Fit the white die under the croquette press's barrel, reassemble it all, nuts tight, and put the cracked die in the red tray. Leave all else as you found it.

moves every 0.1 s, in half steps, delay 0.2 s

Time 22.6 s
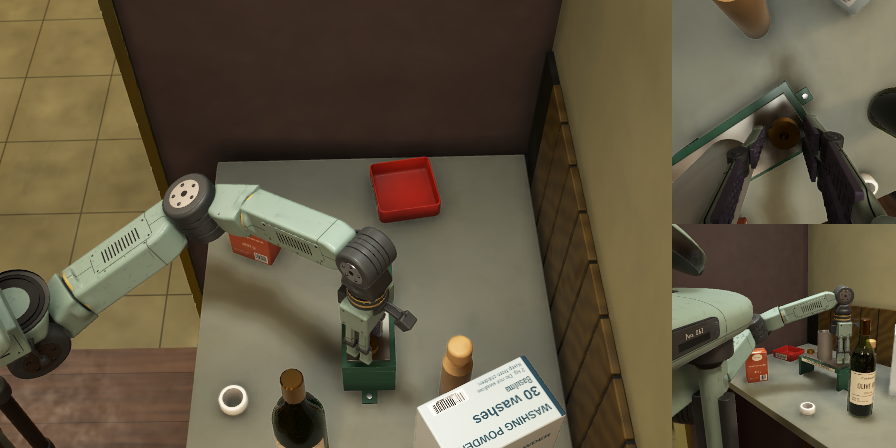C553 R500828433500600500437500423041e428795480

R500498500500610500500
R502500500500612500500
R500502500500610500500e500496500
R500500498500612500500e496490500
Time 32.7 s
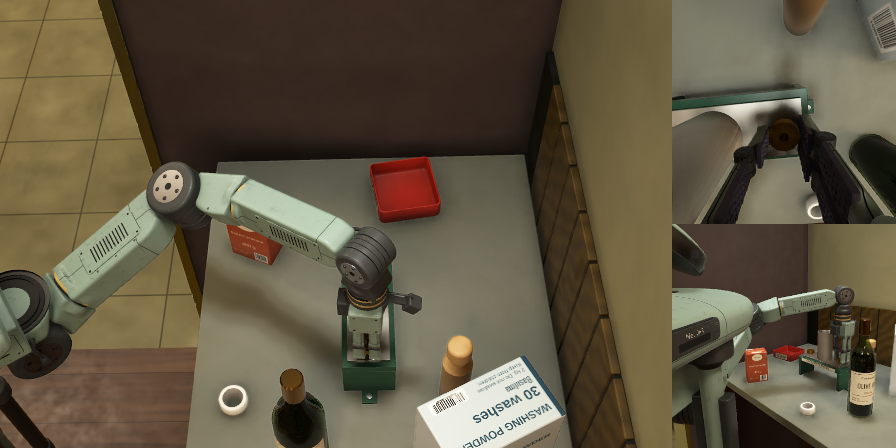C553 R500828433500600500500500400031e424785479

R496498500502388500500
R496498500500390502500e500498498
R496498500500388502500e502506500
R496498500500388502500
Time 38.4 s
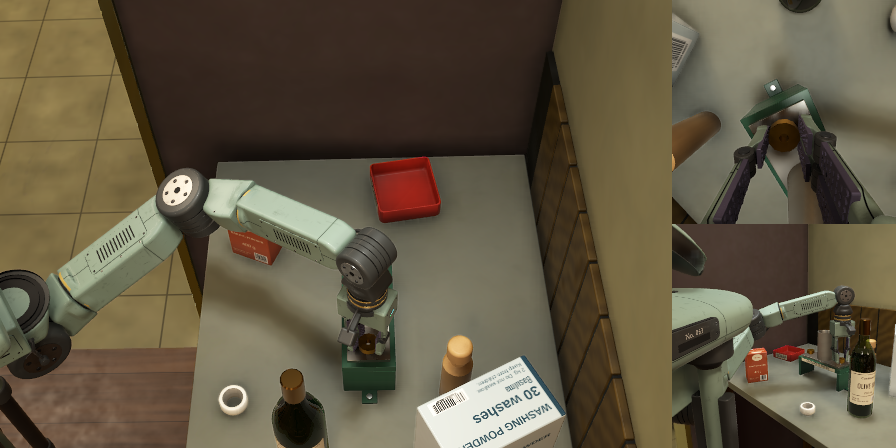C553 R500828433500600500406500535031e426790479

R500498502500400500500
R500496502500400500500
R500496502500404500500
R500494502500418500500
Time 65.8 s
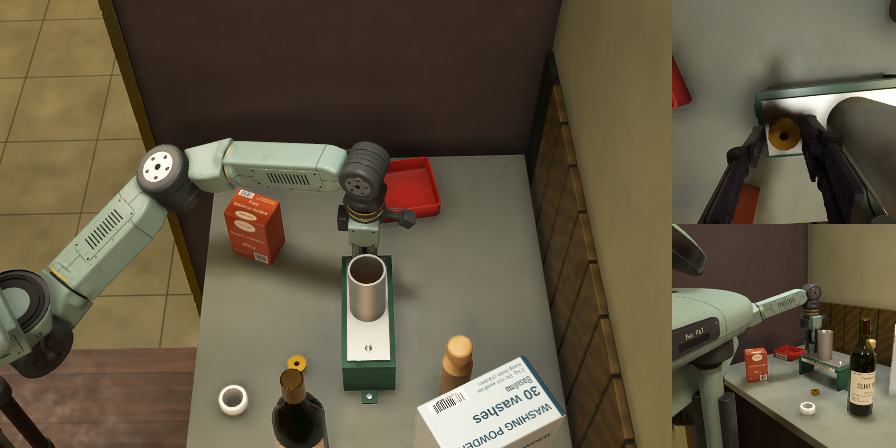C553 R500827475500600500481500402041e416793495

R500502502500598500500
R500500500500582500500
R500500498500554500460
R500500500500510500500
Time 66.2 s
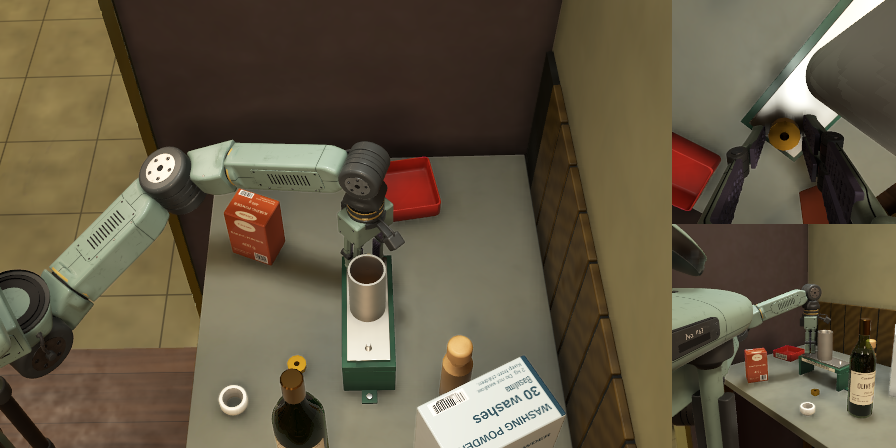C553 R500828475500600500419500442041e417795495

R500500500500468500500
R500500502500432500500
R500500502500410500500
R498500502500400500500
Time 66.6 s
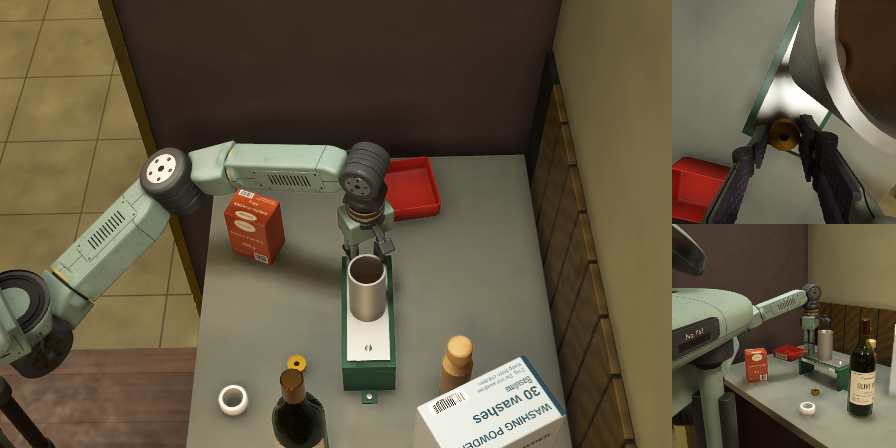C553 R500828475500600500412500452033e417795495

R498500502500398500500
R498500500500398502500
R498500500500398502500e498496498
R498500500500400500500
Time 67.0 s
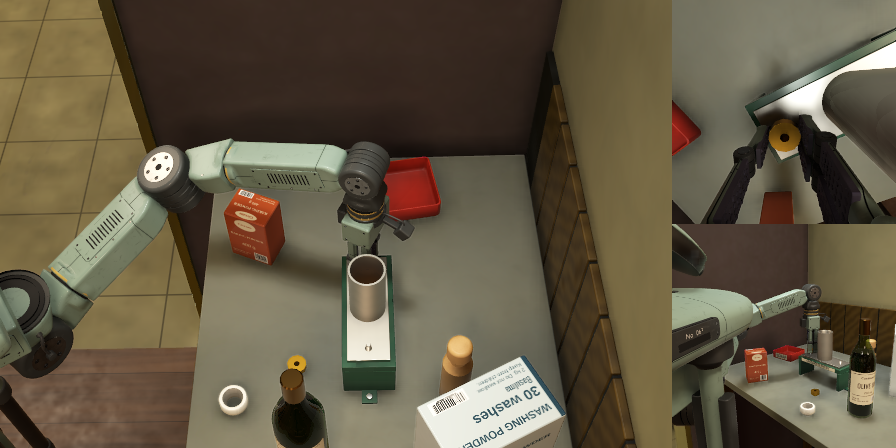C553 R500828475500600500464500407032e416793495

R498500500500400500500
R498500500500402500500
R498500500500402500500
R498500500500402500500
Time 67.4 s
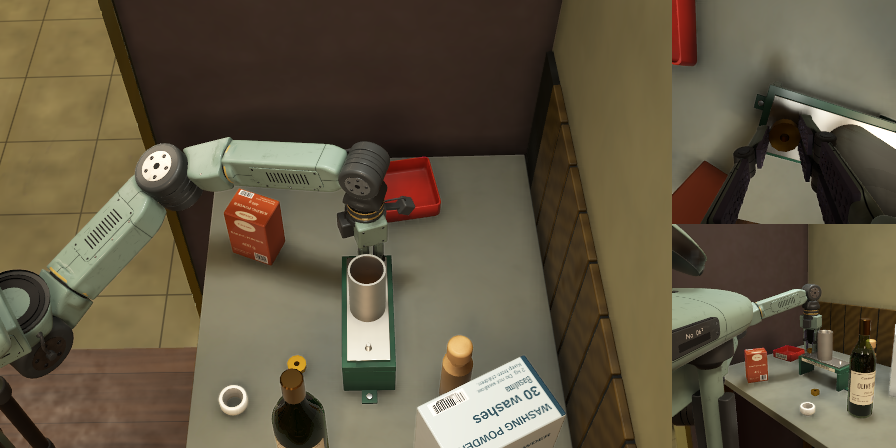C553 R500828475500600500538500408032e415791494

R498500500500398500500
R498500498500402500500
R498500498500400500500
R498498498500400500500
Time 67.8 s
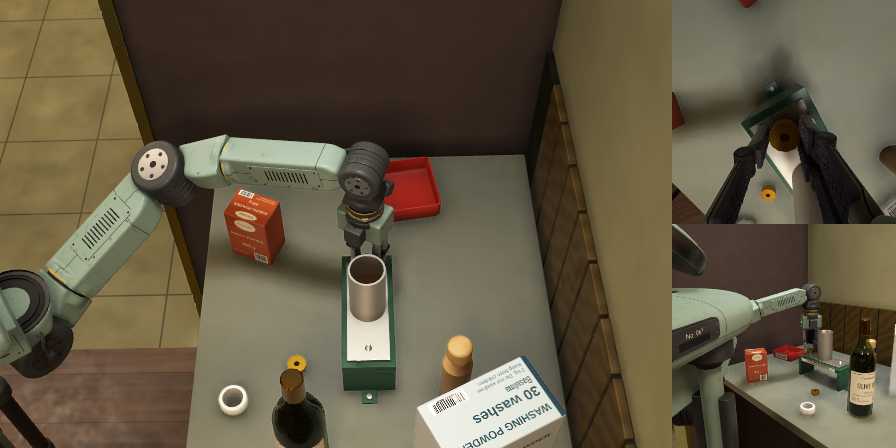C553 R500827475500600500591500458032e414788494

R498498498500402500500
R500496498500400500500
R500496498500404500500
R500494500500422500500
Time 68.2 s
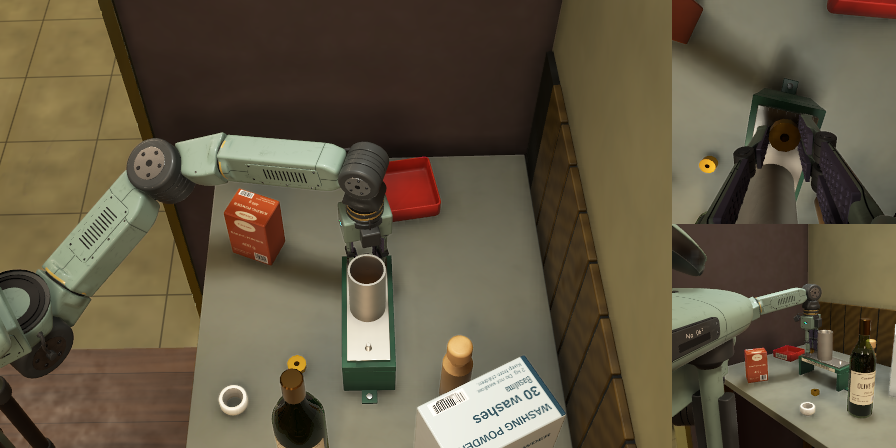C553 R500827475500600500595500531032e413785493

R500494500500444500500
R500496500500470500500
hold
hold
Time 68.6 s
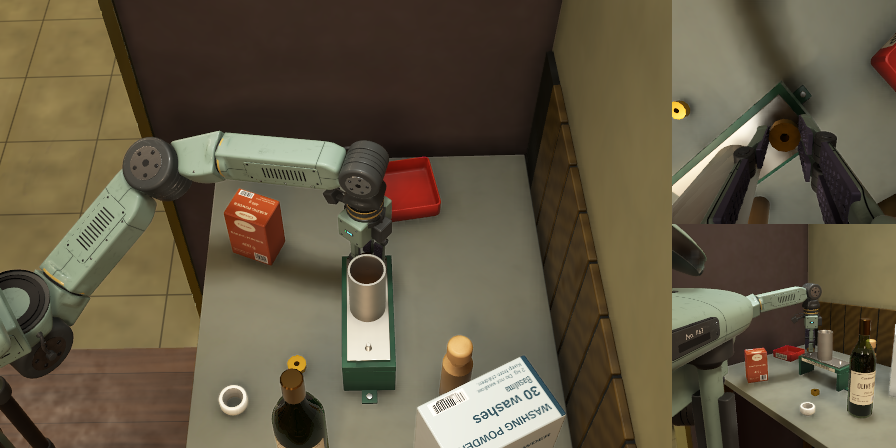C553 R500827475500600500562500579031e412782491

R500486498500502500500
R498474498500506500500
R488472495500520500500
R475478492500532500500
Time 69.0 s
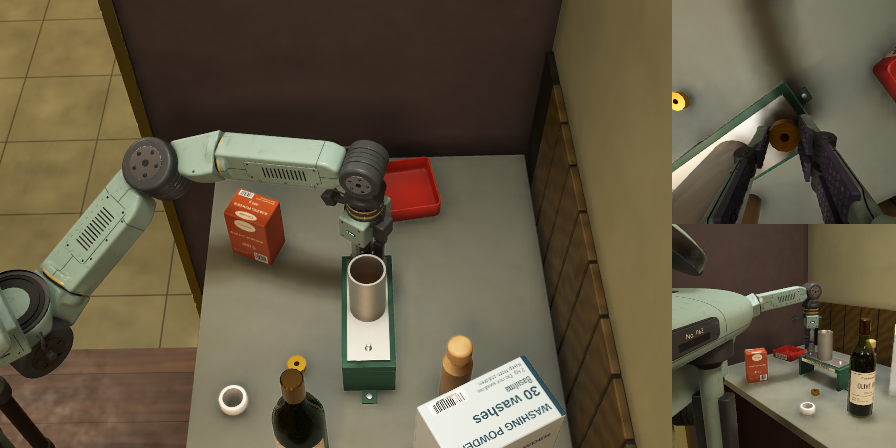C553 R500826474500600500558500581031e413782491

R463490487500538500500
R455502481500540500500e470510536
R448512480500538500500e473526544
R446518480500538502500
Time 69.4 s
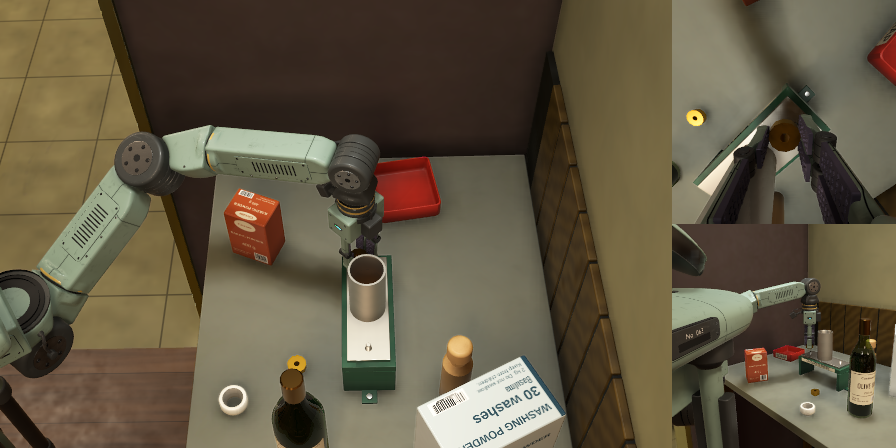C553 R495821473500600500574500568032e409779493

R444522478498538502500
R444522478498538502500
R446526480500540502500
R453530481500538502500
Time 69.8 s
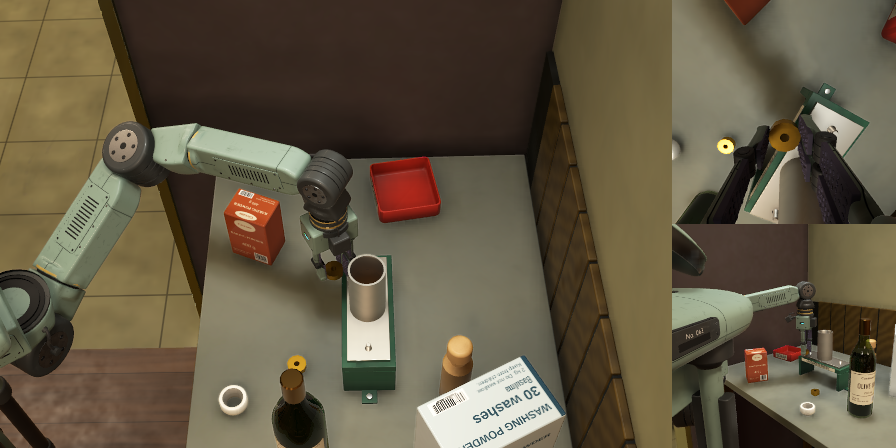C553 R483825468500600501590499543032e401783501

R457536481498538502500
R461538483498538500500
R467542486500540500500
R471546490500538500500
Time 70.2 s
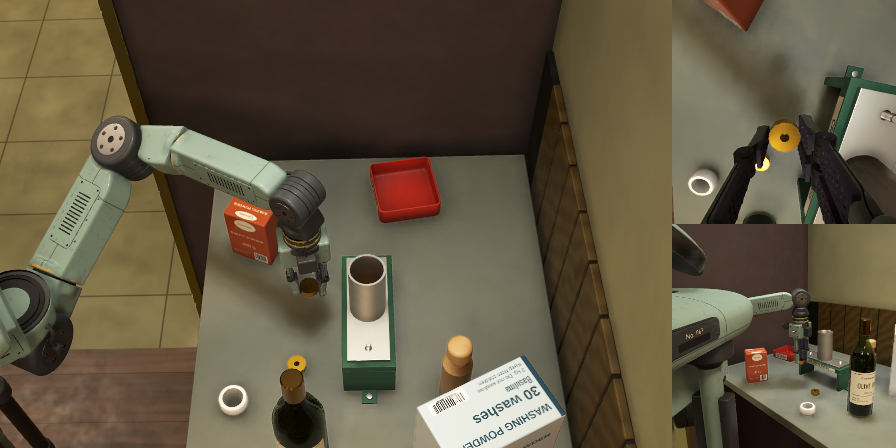C553 R472831463500600500599500515031e395786507

R477550492500538502500e495540520
R486552495500538502500
R492550495498534500500
R494544496498526500500
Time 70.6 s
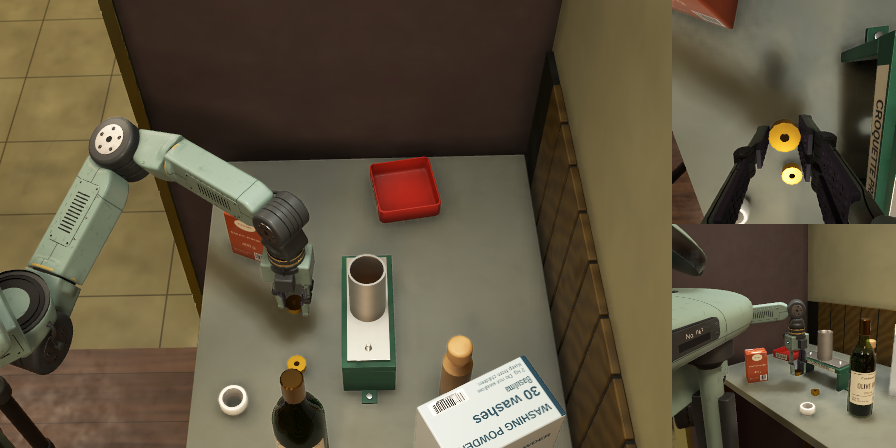C553 R466841461500600501599500486031e393793512

R496536500500514500500
R500526500
R500512500
hold
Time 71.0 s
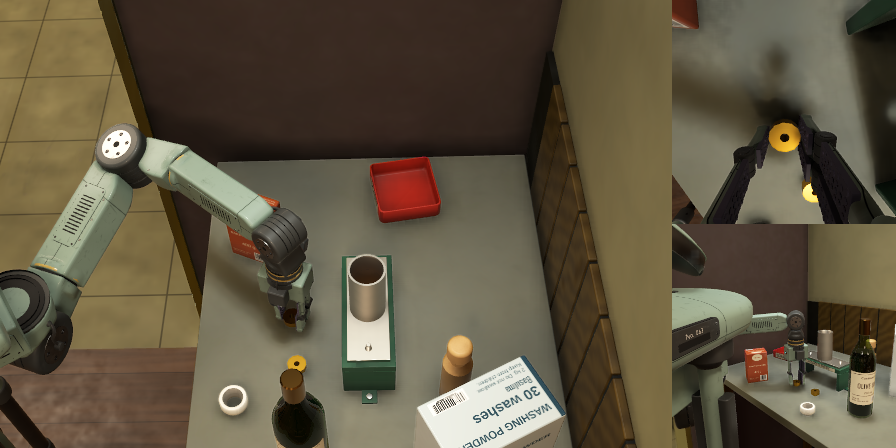C553 R465851460500600500594500467031e393800514

R500500500
hold
R500500500500500500510
R500500500
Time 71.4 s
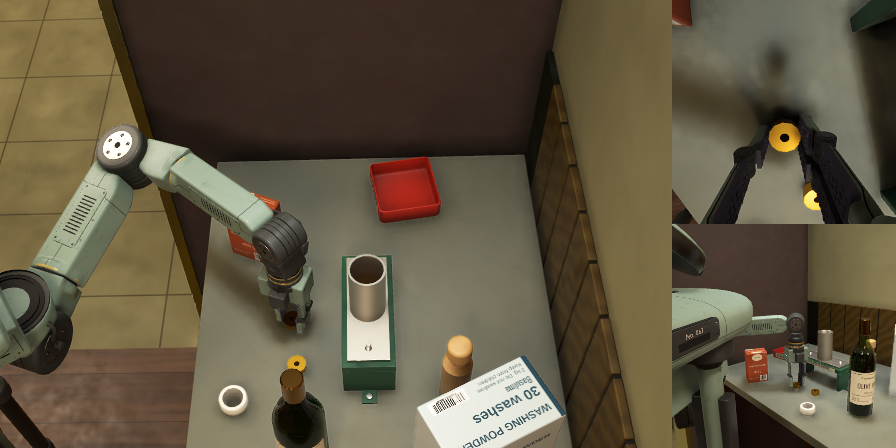C553 R465853460500600500594500467032e393800514

hold
hold
hold
hold
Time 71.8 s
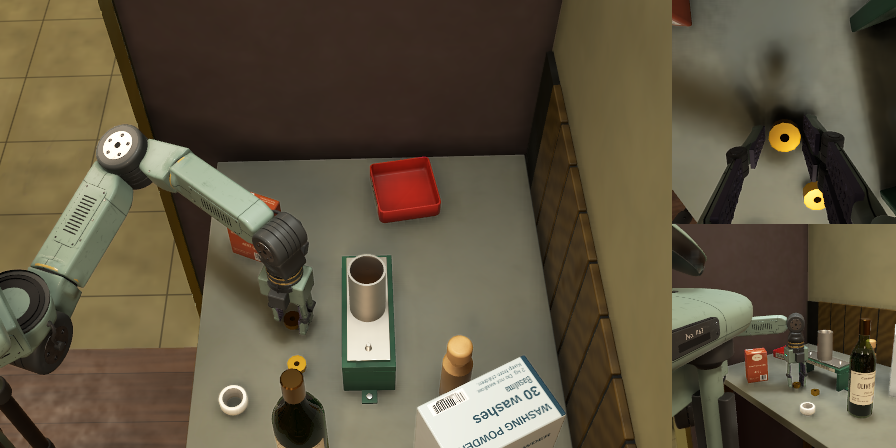C553 R465853460500600500594500467042e393800514

R500486500
R500472500502502500539
R502454500510508497500
R504442498518516493500
R506438496521520490500
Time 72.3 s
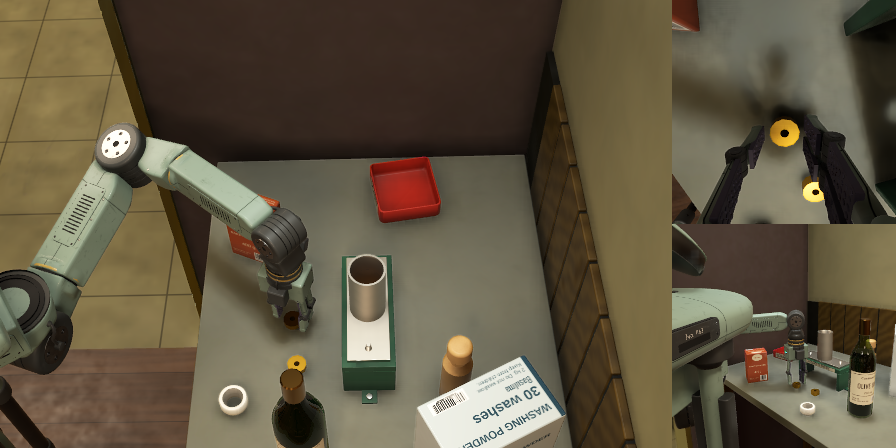C553 R465849460500600501594500466046e393799514

R510440493523522488500
R513442489525524486500
R517442483525524486500
R521446479523522486500e514466473
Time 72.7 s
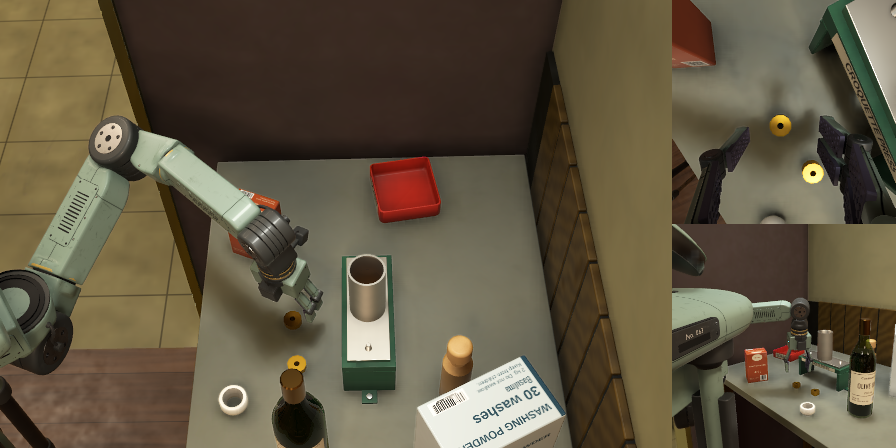C553 R466836459510598517588500452079e394789509

R526448476523524484500e525486478
R528452472521524483500e531500480
R532454468521522483500e524490476
R534456466521522481500e516478473
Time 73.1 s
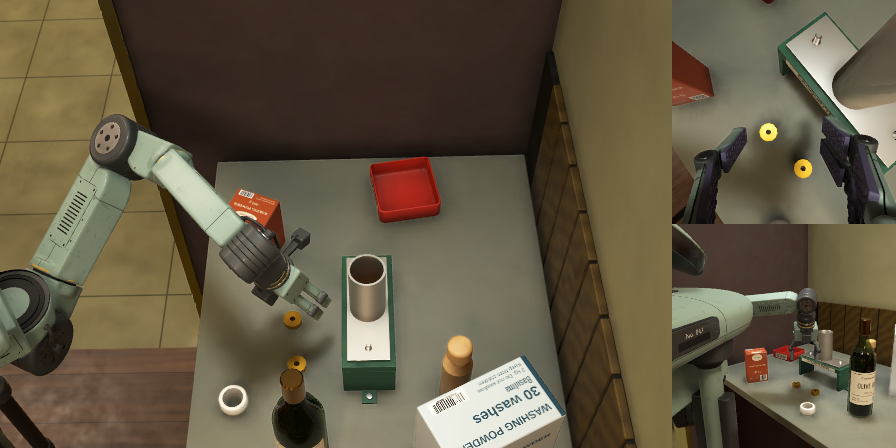C553 R471824454525592531577500437081e397782504

R534456466519524479500e521490479
R532460472519524479500e523508488
R533466478517524479500e516506493
R533472486517522479500e500502502
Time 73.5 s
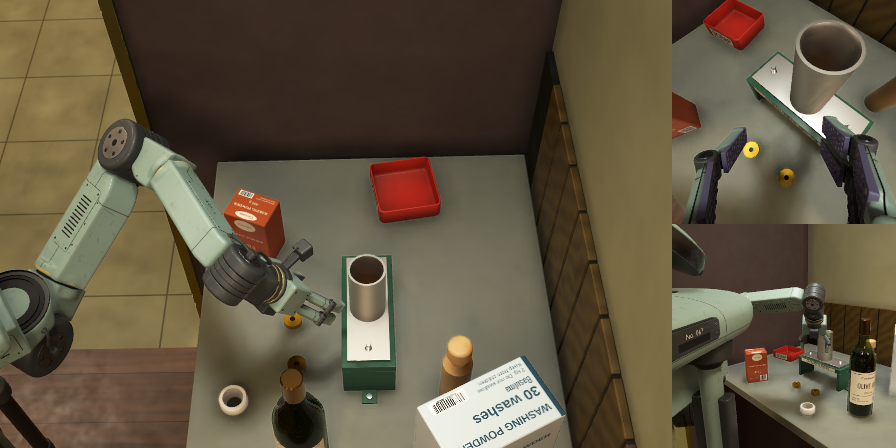C553 R478814447544582538565500424081e402780499

R530478494515522479500e499514510
R522490504511518483500e497526520
R513500513507512487500e498532524
hold
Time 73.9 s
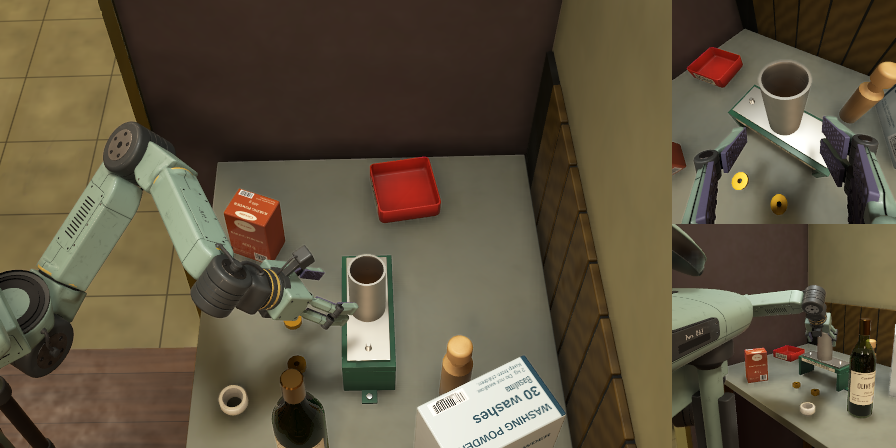C553 R485808445562569538552500414081e404781498

hold
R500500500
hold
hold
hold
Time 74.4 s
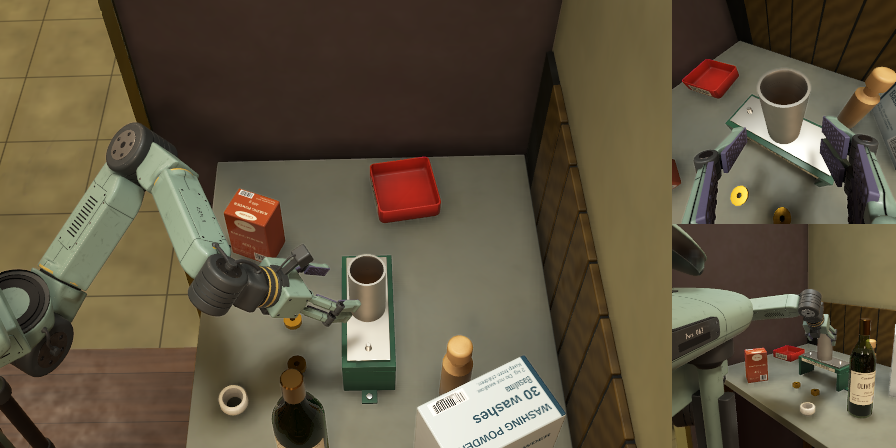C553 R486809446566566537549500413081e403785501

R508508503
R519518511500502498500
R529528516
R531532518500500500500
R531530516
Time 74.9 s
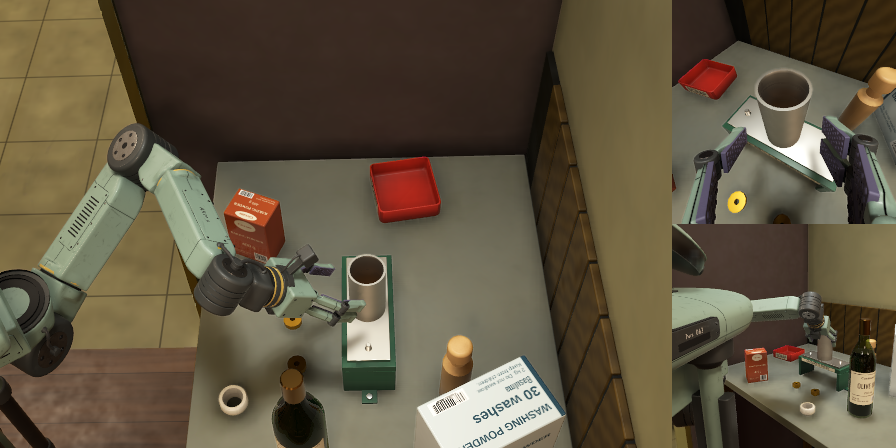C553 R489811448566565536548500412081e404787502

R529528516
R529528516
R527526514
R523522512
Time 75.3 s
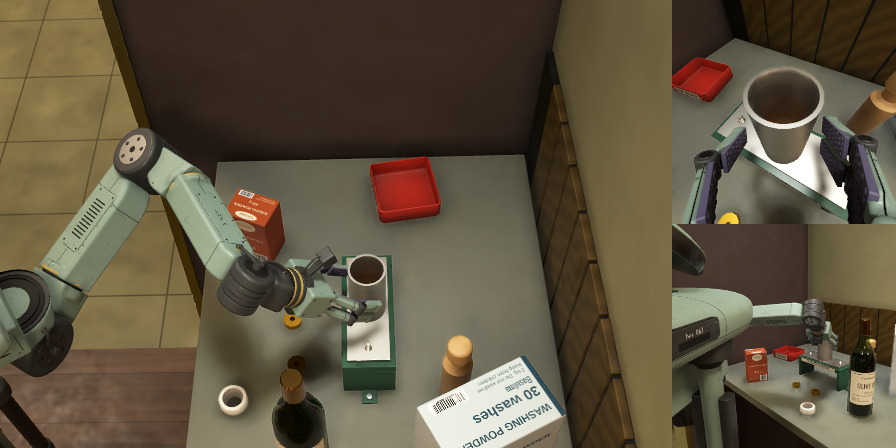C553 R496818451566566537548500413081e405791503

R517518511
R508510505
R502504502
R500500500
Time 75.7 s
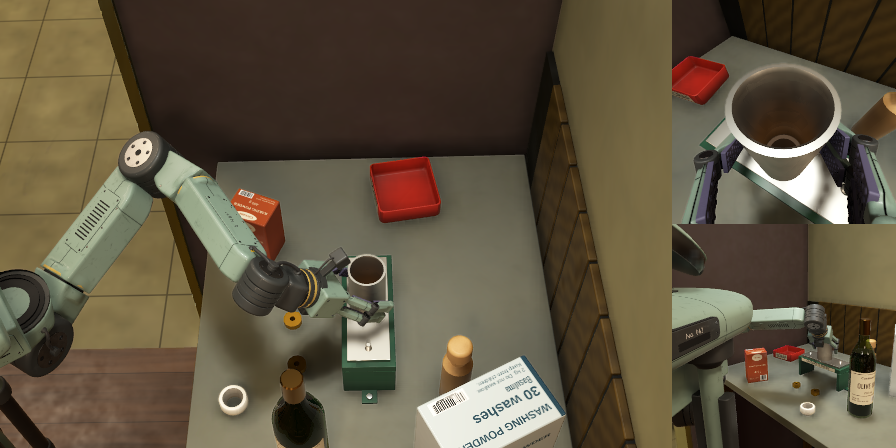C553 R500822454566566537548500412081e406793503

R500500500500500500460
R500500500500500500460
R500500500500500500460
R500500500500500500460
R500500500500500500460
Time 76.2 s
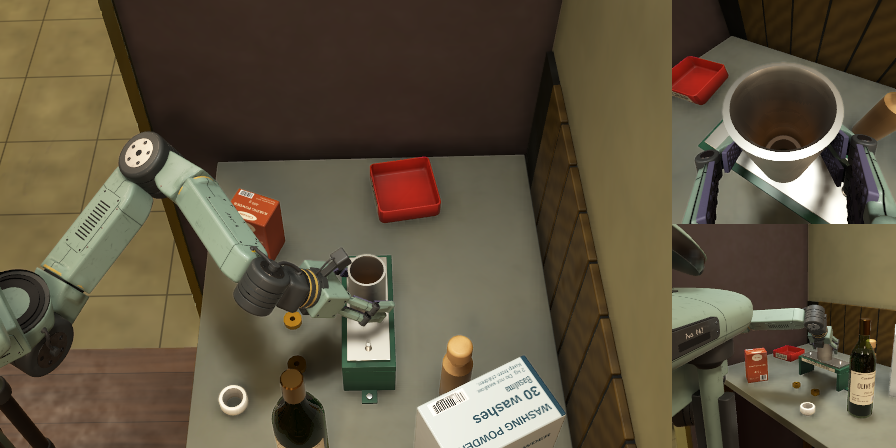C553 R500823454566566536548500412077e406794504

R500500500500500500460
R500500500500500500490
R500500500500500500490
R500500500500500500490
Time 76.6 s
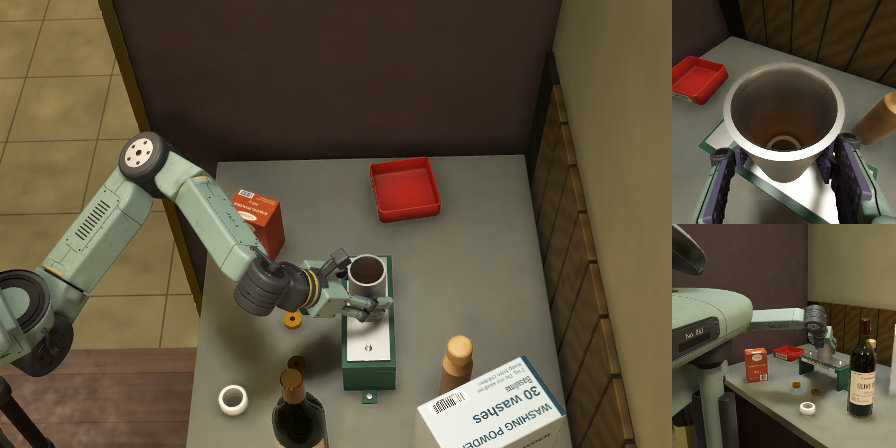C553 R500823454566565537548500412062e406794504

hold
hold
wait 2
R500486500
R500472500
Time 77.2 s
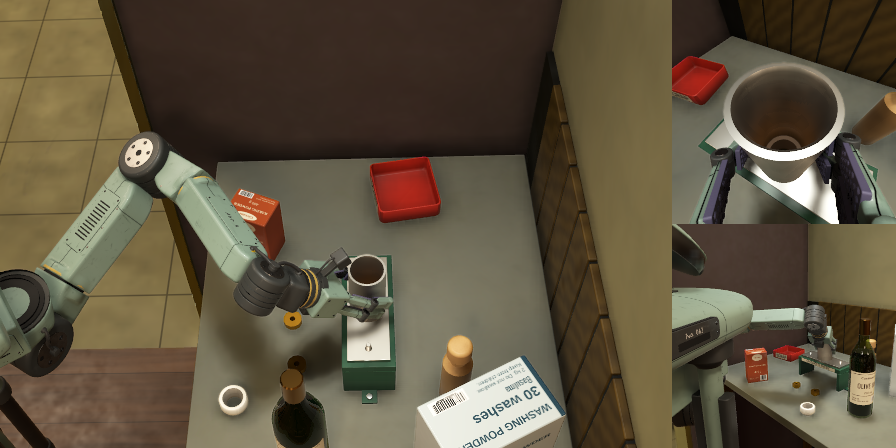C553 R500823454566565537548500412062e406794504

R500456500
R502446502
R521436511
R546434523
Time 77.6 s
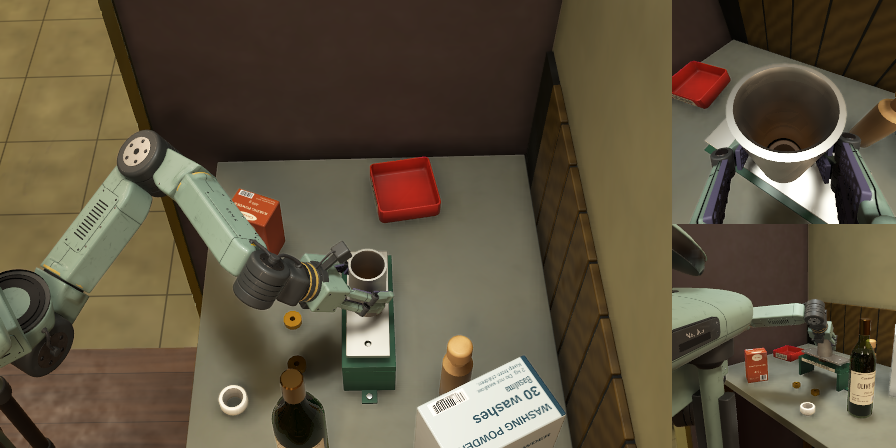C553 R501817454566566536548500412062e406792503

R569456535e523504482
R587480546e543536483
R593506546500498498500e547544481
R595518537
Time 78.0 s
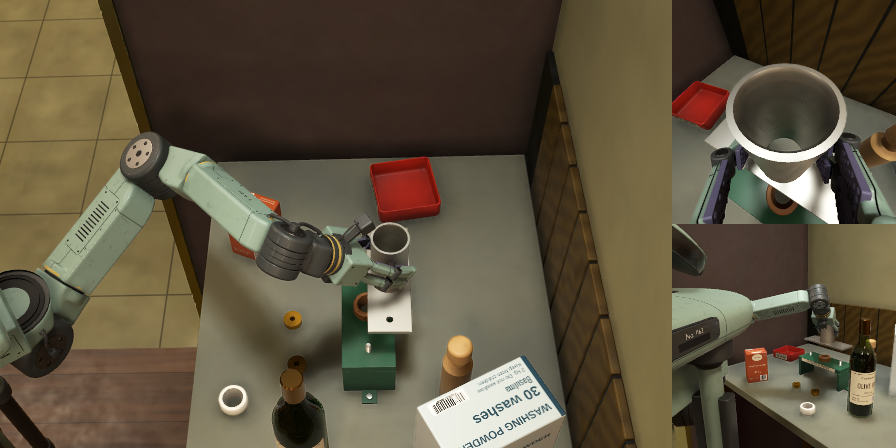C553 R512806460566566536548500412062e409789499

R596528527
R597536517
R595544507502500498500
R592550500
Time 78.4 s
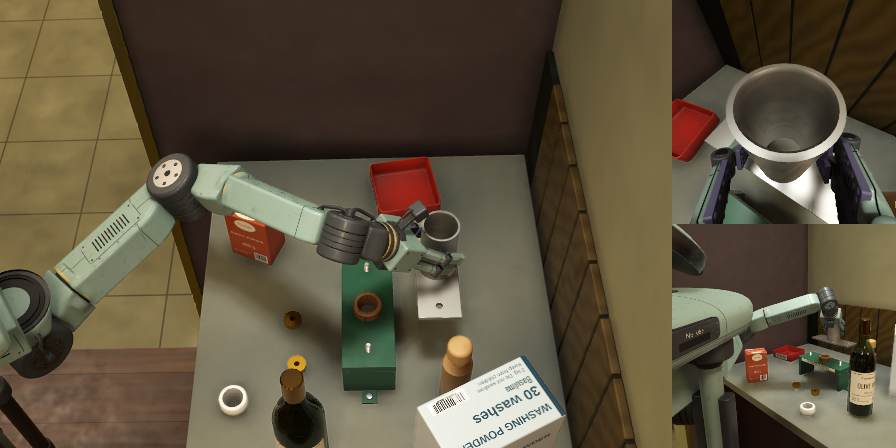C553 R534812468565566537549500413062e419797493

R586554492
R582562490
R573572489500500498500
R560578492
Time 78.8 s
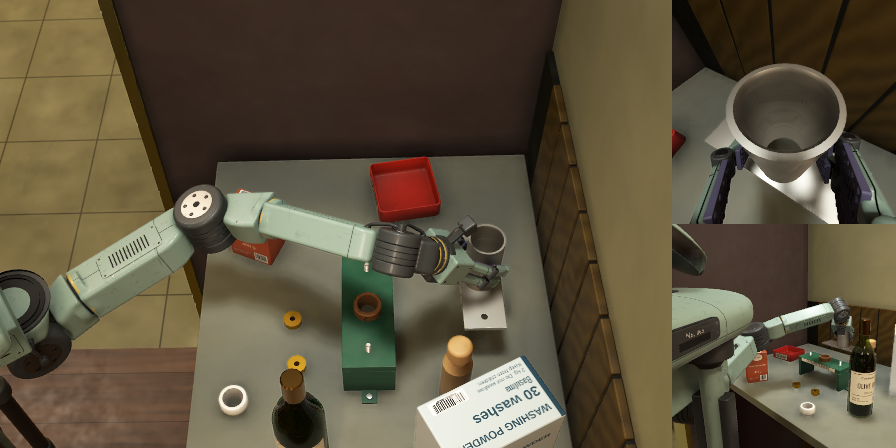C553 R554824469565566537550500413062e431804480

R538568493502500498500
R518556495
R506538496
R500522496
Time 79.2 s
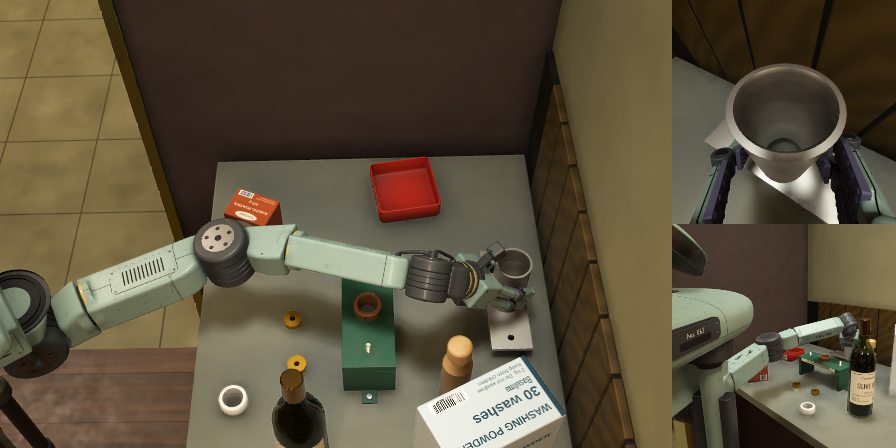C553 R565841468565566538550500414062e439812468

R498508498
hold
hold
R500504498502500502517
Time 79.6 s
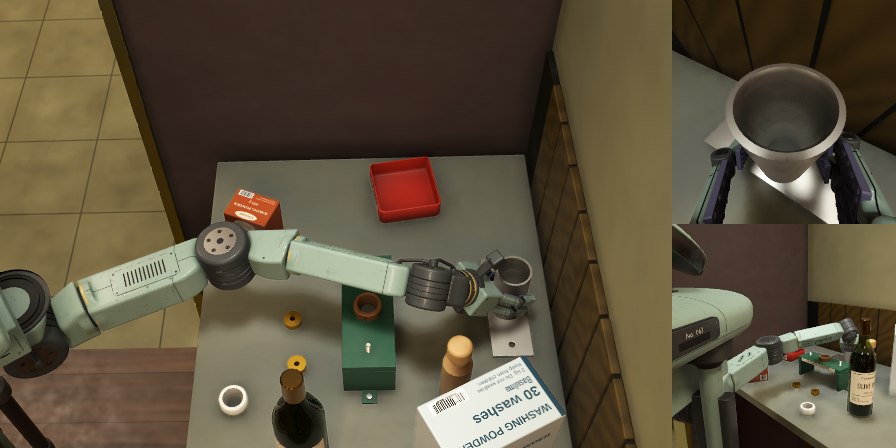C553 R566845467566565537550499413062e439815469

hold
hold
hold
hold
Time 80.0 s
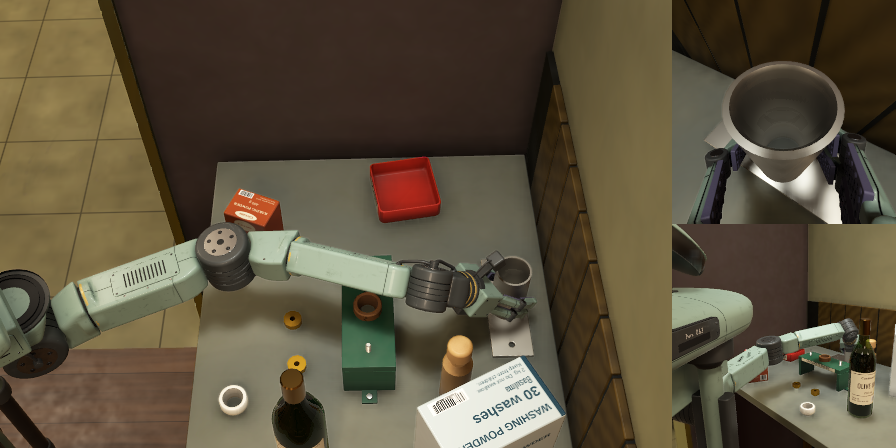C553 R566845467566566538550499413072e439816469

hold
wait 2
R492492497
R481482491
R471470484e488476525
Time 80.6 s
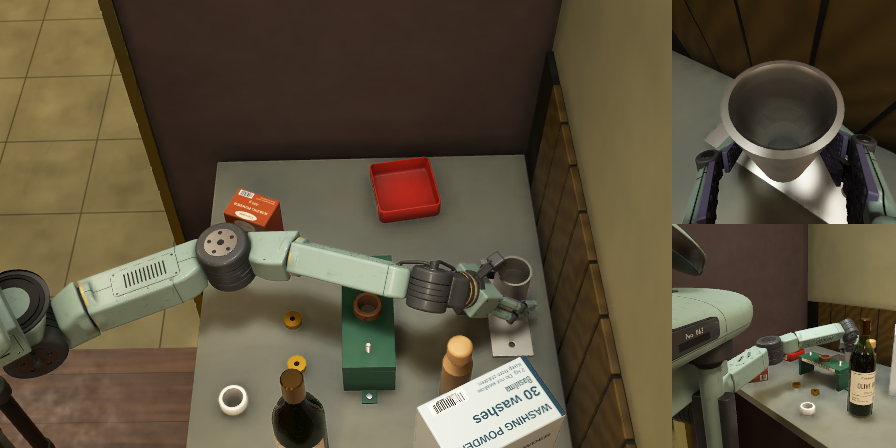C553 R565845467565566538550500413079e439816468

R462462479
R460460477
R458460477500500502487
R448458476
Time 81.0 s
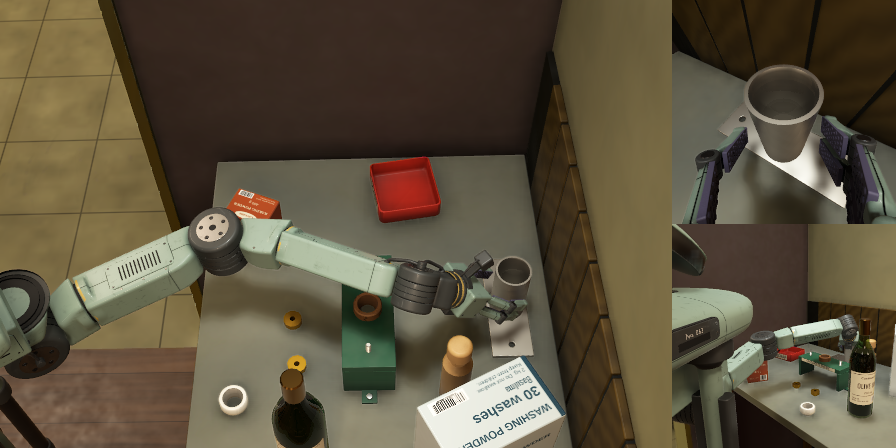C553 R558839463566565538550500413079e436811474

R438454472498500502500
R422458473
R412468476498500504500
R406476480498500504500
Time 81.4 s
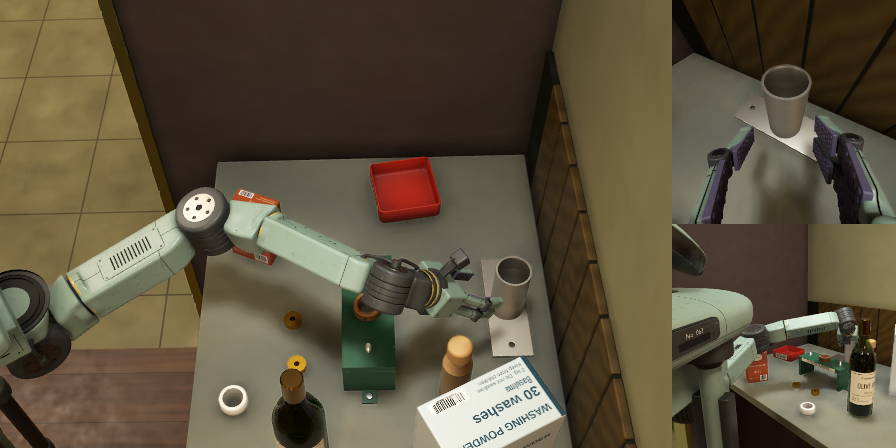C553 R546829457565566537550500413066e431805480

R403480483498500504500
R401484485498500504500
R401488487496500504500
R401490489498500504500
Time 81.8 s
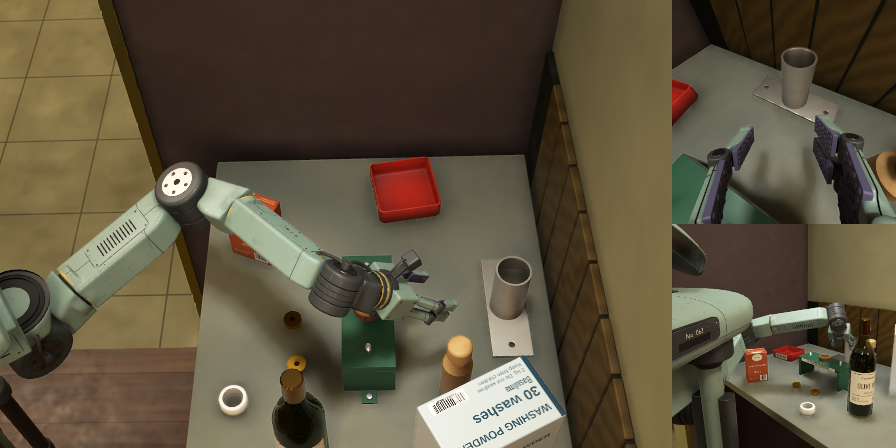C553 R525824453565567537549500413066e423800491

R399492489498500506500
R407494490
R419496492498500504500
R437498494
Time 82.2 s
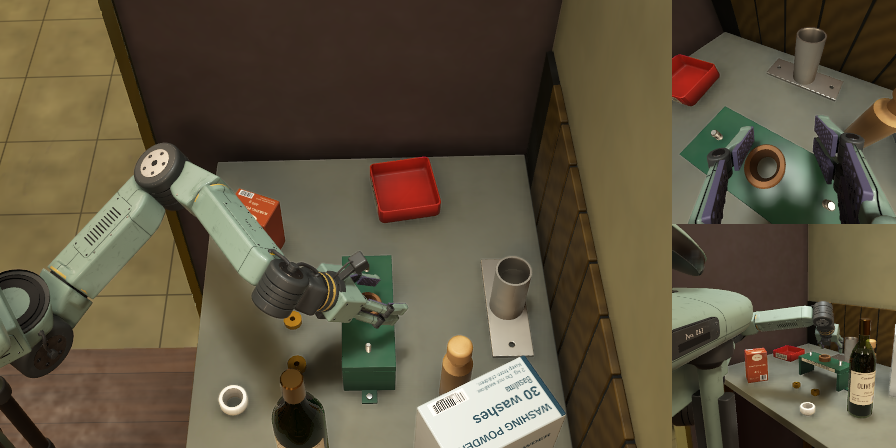C553 R504822450563569535549500413066e413797499

R456500495
R478500498
R494500498
hold
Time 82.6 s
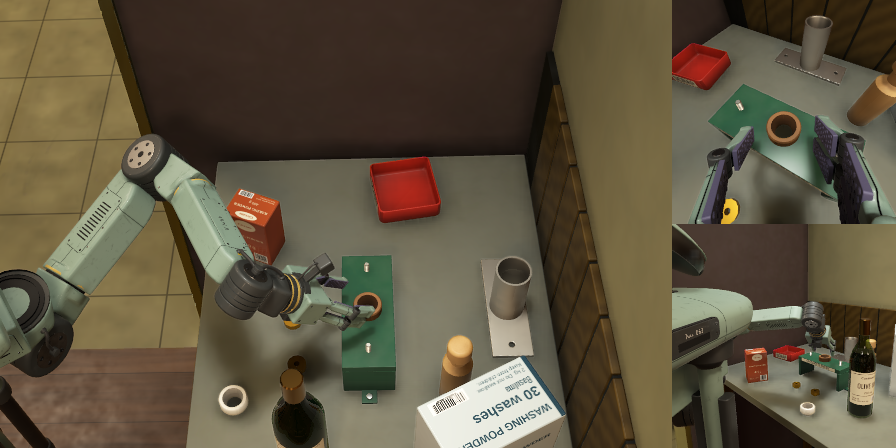C553 R492821449563570535548500413066e407796504

hold
R508508505
R517518509
R523526512
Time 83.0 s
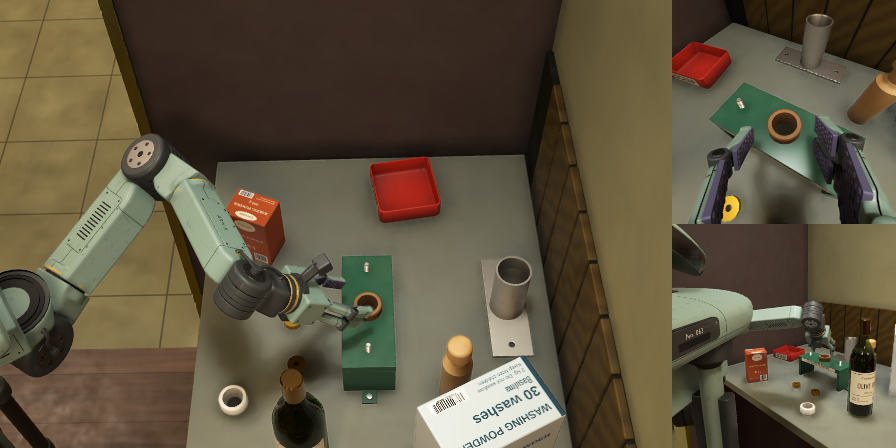C553 R492822449562570535549500413066e407796504

R527530514
R525526512
R519520509
R508510505
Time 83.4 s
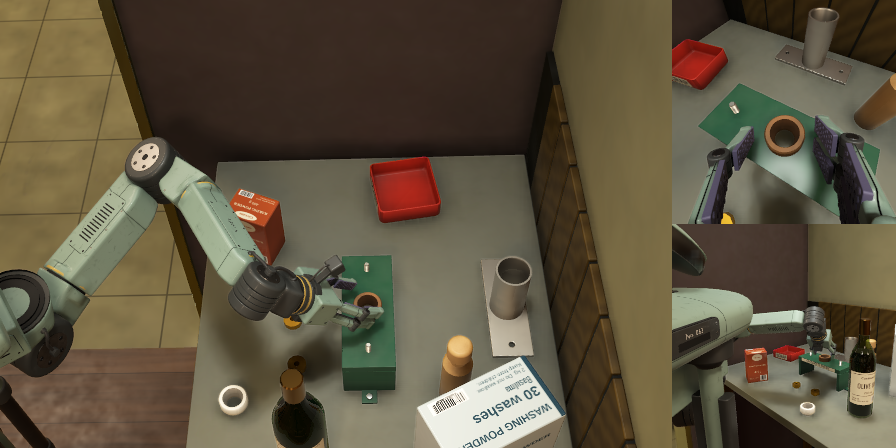C553 R497827452562570535549500413066e408798504

R502504502
hold
R500500500498502500460
R500500500498502500460
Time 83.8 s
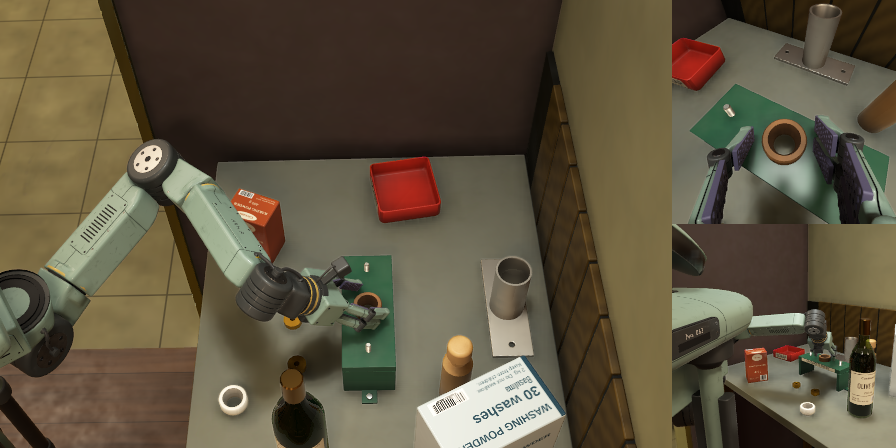C553 R499829453562570535549500413066e409800504

R500500500500500500460
R500500500500500500460
R500500500500500500460
R500500500500500500490
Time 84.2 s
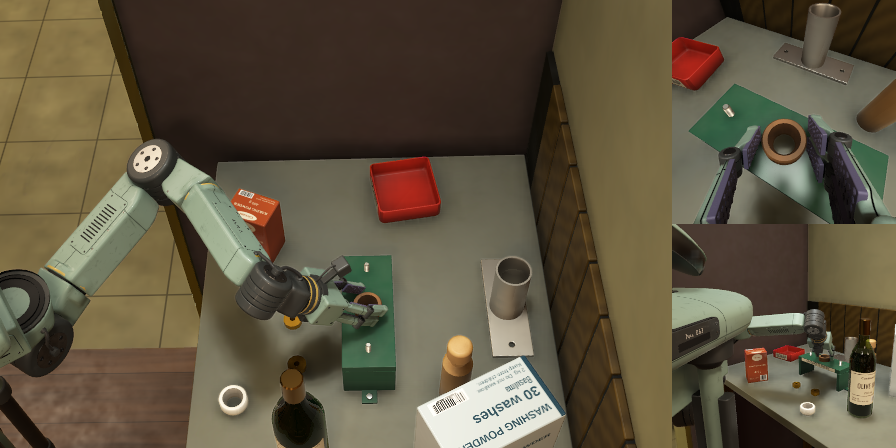C553 R499829453563570534548500412050e408800505

R500500500500500500490
R500500500500500500490
hold
hold
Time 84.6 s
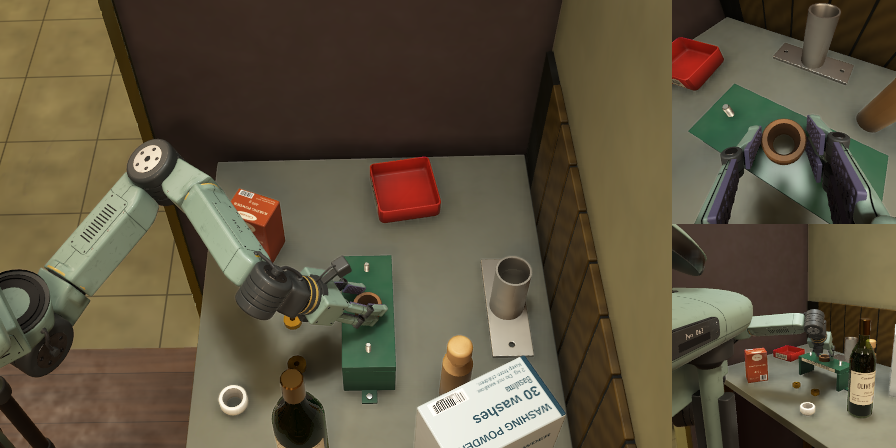C553 R499829453563570534548500412049e408800505

R500488500
R500472500
R500450504
R503434512500498500500
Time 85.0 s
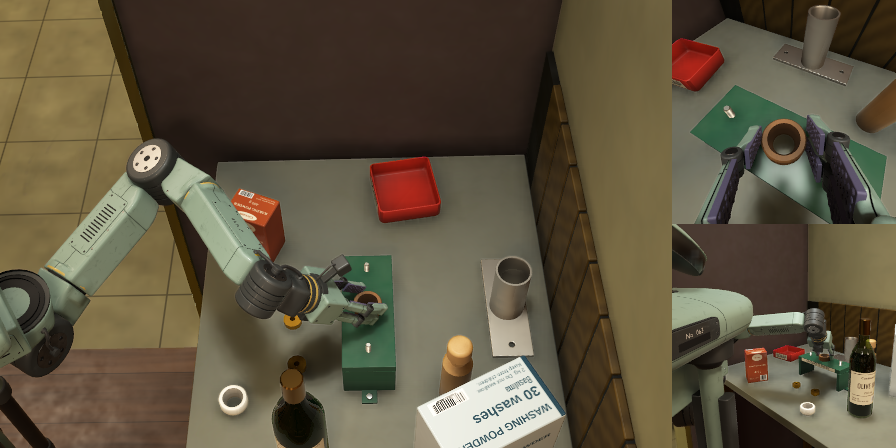C553 R499828453563570534548500412049e408800505

R511430537
R518436563
R522456587500498500500
R525480597
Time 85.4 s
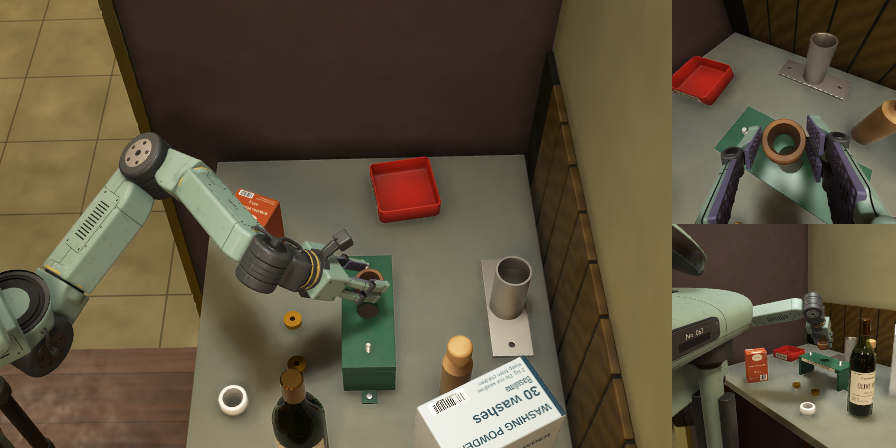C553 R500814459562571534549500413049e407795504

R527502600
R529514604
R527520600502498498500
R525526597
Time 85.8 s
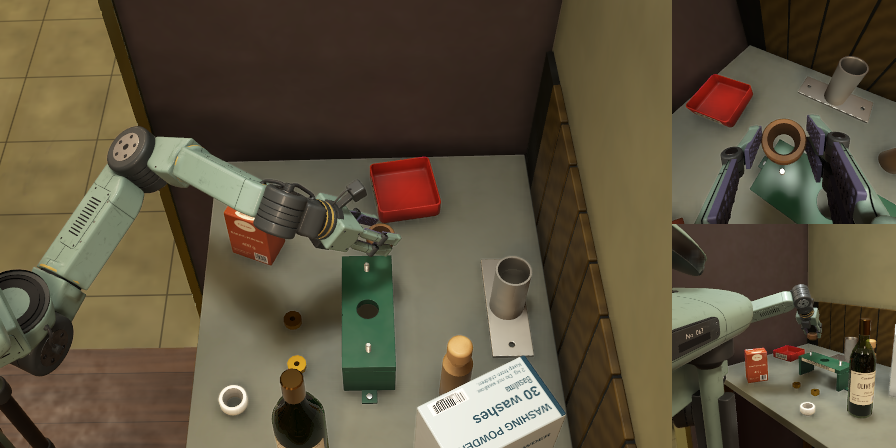C553 R506811480561571535549500413049e400796509

R525530597
R527532598
R527532596500498500500
R525534595
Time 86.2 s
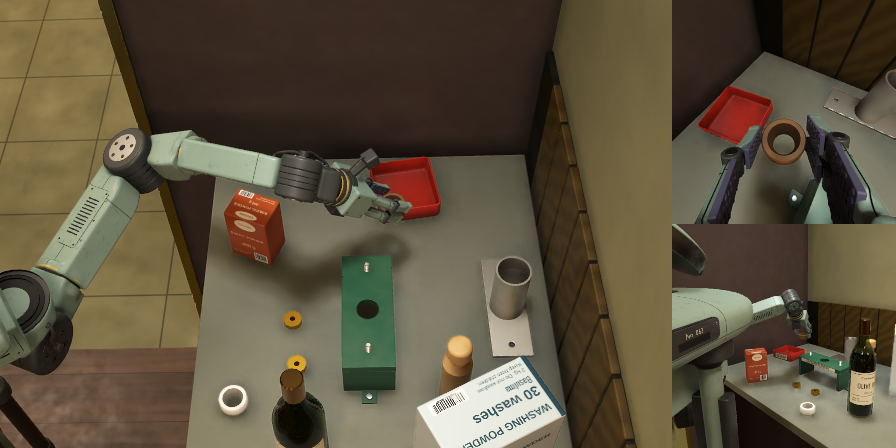C553 R512817501561570536550500414049e396802513

R525536593
R525540593
R524542587
R521544575
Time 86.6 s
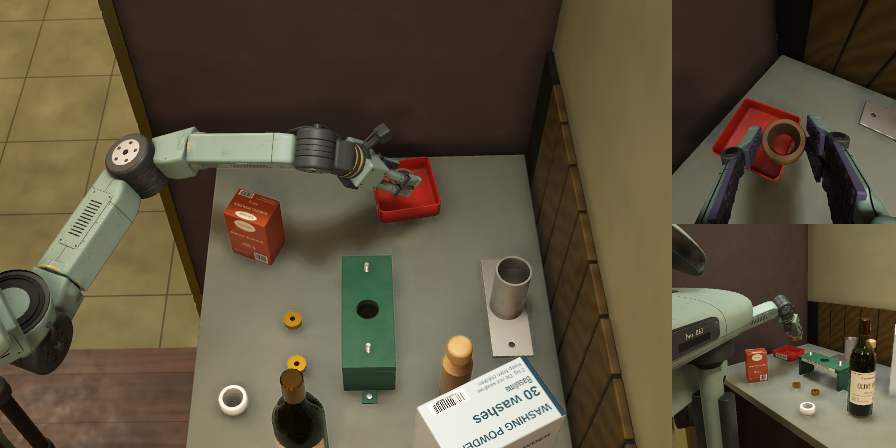C553 R517824522561571536551500414049e395808515

R513538549502498498500
R508528526
R503514508
hold
